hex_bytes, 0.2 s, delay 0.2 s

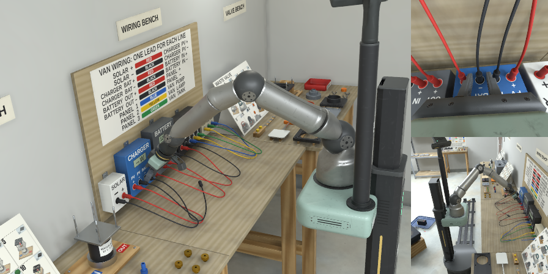R -278 857 1667, -51 82 25, -45 0 -89, 30. Base. Camera 951, -3 39 92, 100 8 0

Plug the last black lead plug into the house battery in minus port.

85F7E56D6867800894B9D800800800
